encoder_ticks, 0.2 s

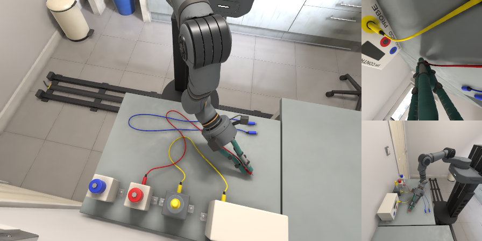R joints 22 -51 87 103 -5 -78 106, 580 295 33, 43 72 -54, -26 -47 -84, 15. Torso joints 873. Base. Camera 769 105 722, -41 -9 -91, -22 97 0
2297,1464,3043,3215,1989,1159,3251,15,873,0,0,2048

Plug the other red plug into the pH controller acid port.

2290,1413,2988,3296,2137,1117,3284,0,873,0,0,2048
